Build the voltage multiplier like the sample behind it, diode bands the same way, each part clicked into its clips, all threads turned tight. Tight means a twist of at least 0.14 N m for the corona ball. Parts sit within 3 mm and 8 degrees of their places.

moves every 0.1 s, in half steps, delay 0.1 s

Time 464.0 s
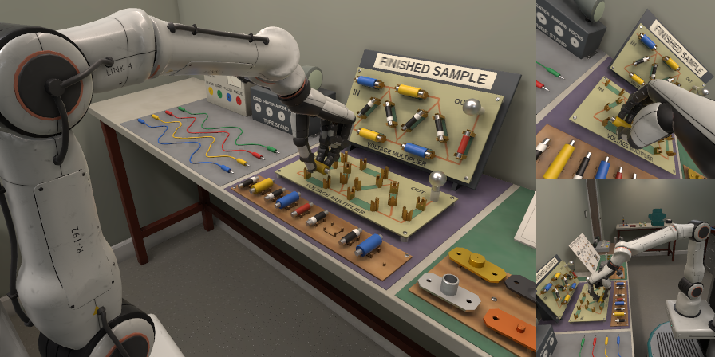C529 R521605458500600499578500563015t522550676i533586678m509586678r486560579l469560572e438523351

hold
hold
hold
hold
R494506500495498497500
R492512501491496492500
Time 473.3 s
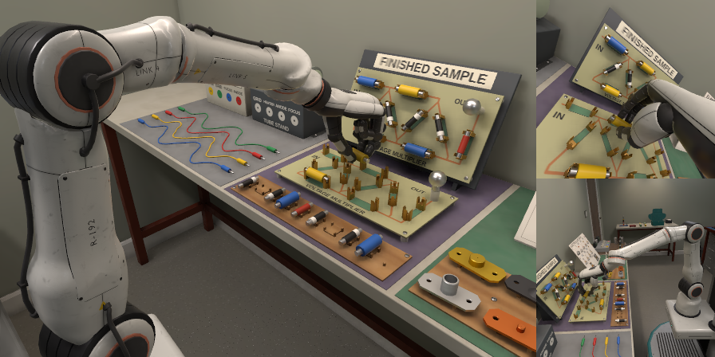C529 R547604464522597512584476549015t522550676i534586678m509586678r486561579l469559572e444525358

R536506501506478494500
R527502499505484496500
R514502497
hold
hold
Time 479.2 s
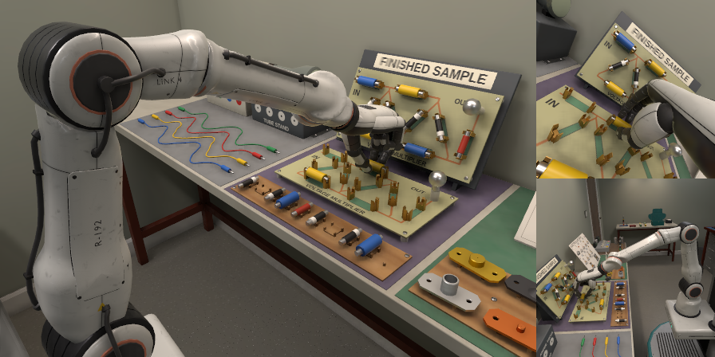C529 R552610465522596519574471560019t521549676i534589678m509589678r486561579l469559572e447525360

R470474485497528503500t500495500i500501500m500501500r500499502l500500504
R463480483497534505500r500497509l501497507
R450484477496546508500r500498505l502495506
R440486472494556508500r500496506l501498506
R435490469495560510500t501499501r500498505l501499505
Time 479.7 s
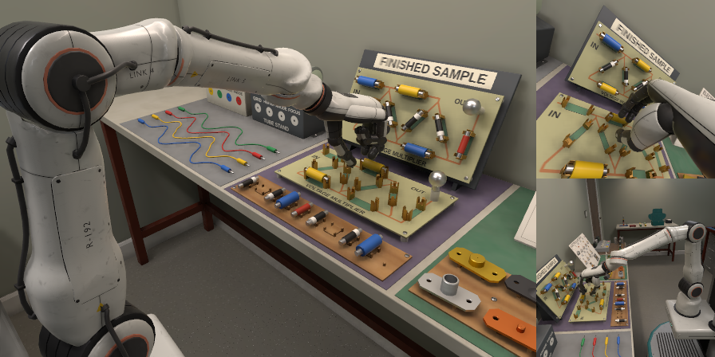C529 R541603459522597509592476530026t521544676i534590678m509590678r486558586l470555580e440524356

R435498469496560512500l500500503
R437502469497558511500r500500503l500500502
R435502469498558513500r500501502
R435502469498560513500r500501502
R437504469498560513500
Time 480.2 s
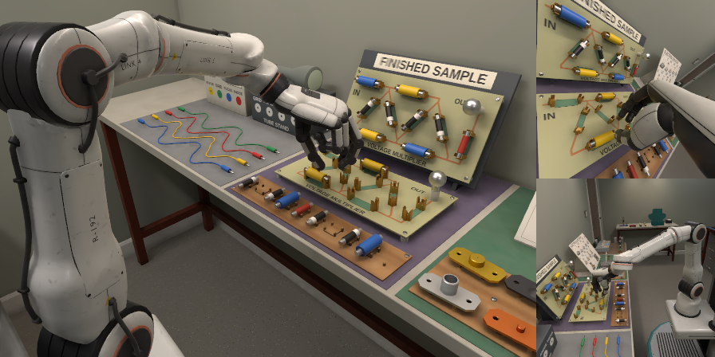C529 R525602451516599499597484481027t521543677i534590678m509590678r486556592l469555584e440524360

R436512467500558513500
R436518467503558514500
R443524469504552511500
R454526475501542510500
R466520482501530508500
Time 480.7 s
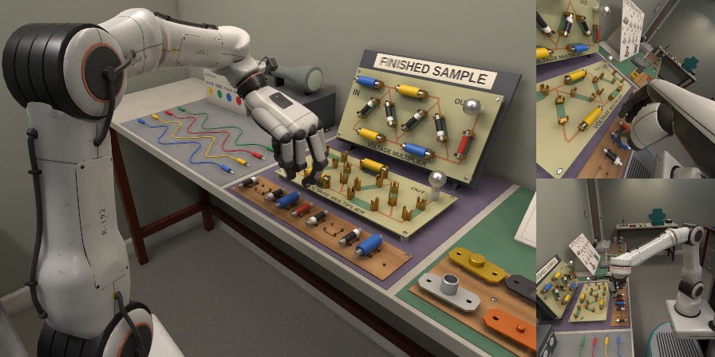C529 R507606441506600498571494430027t521543677i534590678m509590678r486557593l469556584e442526367

R481510487500518506500
R491506492
hold
hold
hold
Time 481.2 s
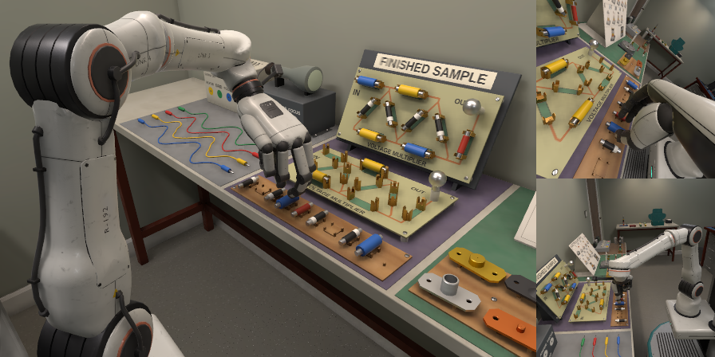C529 R503608440503600497563496423027t521543677i534590678m509590678r486557593l469556584e442526368

hold
hold
R497506499
R497512499
R497518499
R497520499
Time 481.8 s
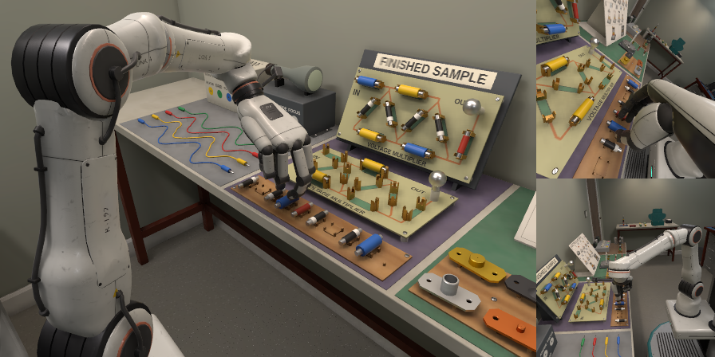C529 R503609440502600497563496423027t521543677i534590678m509590678r486557593l469556584e442526369

R497520499
R499518498
R499512498
R499506498
hold
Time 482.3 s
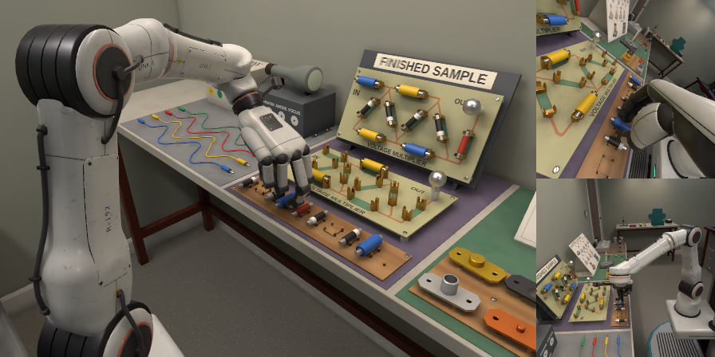C529 R503615440502600497563496423027t521543677i534590678m509590678r486557593l469556584e443527370

hold
hold
Rt500499499
hold
hold
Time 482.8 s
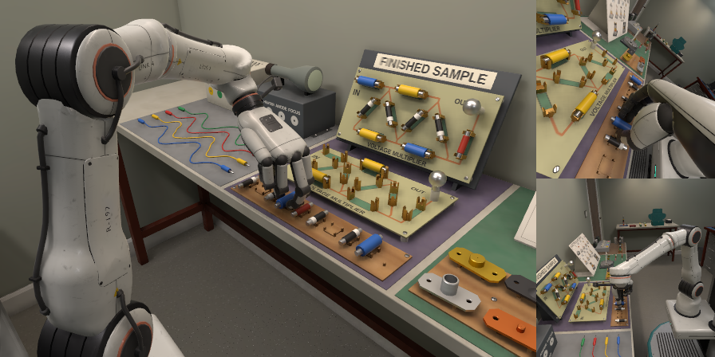C529 R503615440502600497563496423026t521543676i534590678m509590678r486557593l469556584e443527370

hold
hold
Rt500503501i500494500m500495500
hold
Rt500504500i500494500m500495500
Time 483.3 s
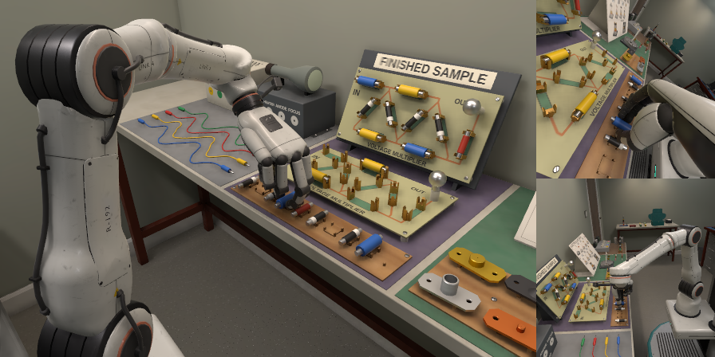C529 R503615440502600497563496423021t522544677i534587679m509587678r486557593l469556584e443527370

Rt500506500i500499500m500494500
R499500498i500500499m500499499
Rt500506498i499494498m500496498
Rt501516494i498488496m499491495r500501497l501501497
Rt503527490i497483495m499485494r500500496l501501496
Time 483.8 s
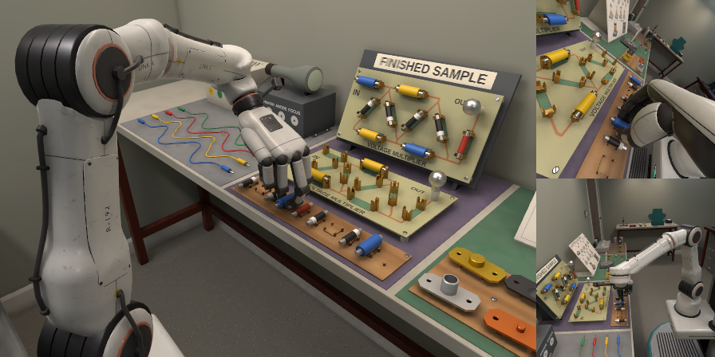C529 R503615440502600497563496423016t521548676i534585678m509586678r486557592l470556584e443527370

R500498500t504529489i497483494m499484493r500500496
R499494498r500500496l501501496
R500486500m499483492r499500496
R500478500r499501496l500501497
R501468502500496500500m499485493r500501496l500501497
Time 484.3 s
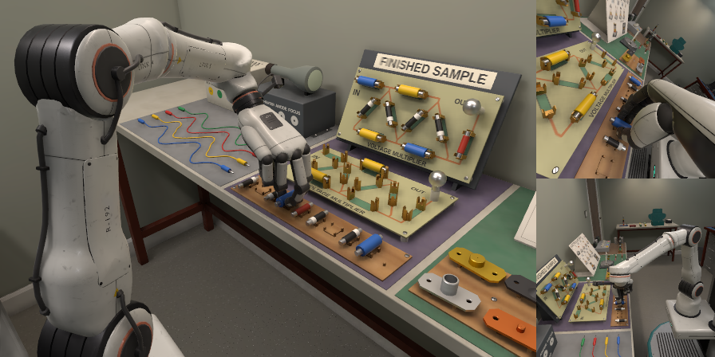C529 R503612440502600497563496423015t521549676i534584678m509585678r486557586l470558577e443526369

R506458506499490498500
R515456520499480496500r500501496l500501497
R522464535497468497500
R530474547494456496500r499502498l500501497
R535482554495446491500
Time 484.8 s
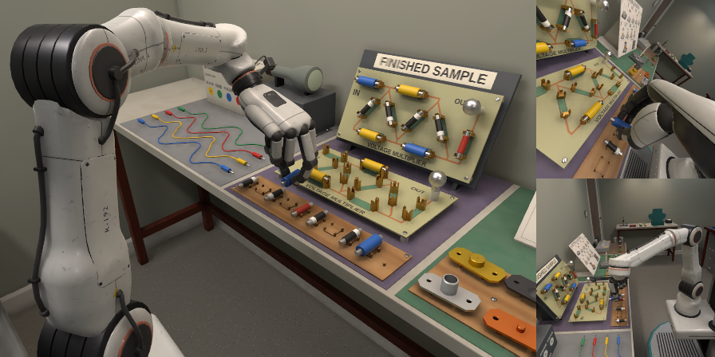C529 R508603447505600495580493440015t521549676i534584678m509585678r486559581l469559573e442526369

R539488561497440491500r499502499
R539494561499440490500
R539498559501442489500
R536498557503440489500
R538498557504440488500
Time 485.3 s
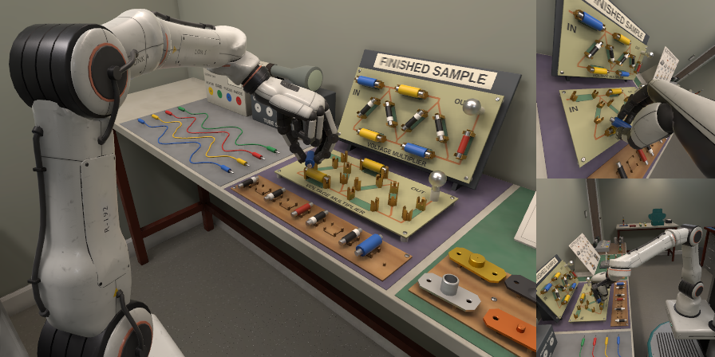C529 R518602463515599496598485486015t521549676i534584678m509585678r485561580l469560572e442526368

R540498556505442490500
R540500556505442490500
R540506556507440489500
R537512553509444490500
R532514546510450492500
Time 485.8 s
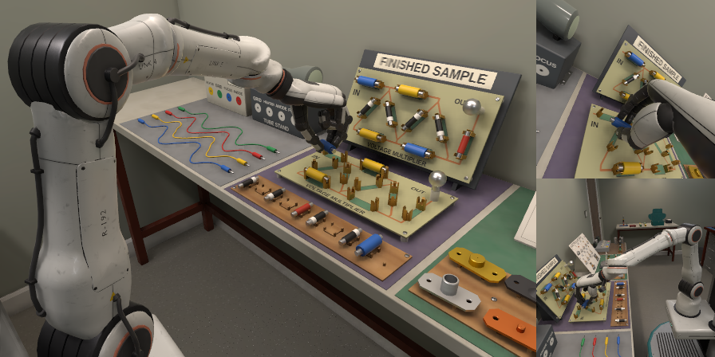C529 R530603481522597509586476544015t521549676i534584678m509585678r485561580l469560572e444526366

R526514533508460493500
R520508521507474496500
R510502511506486498500
hold
R499498498
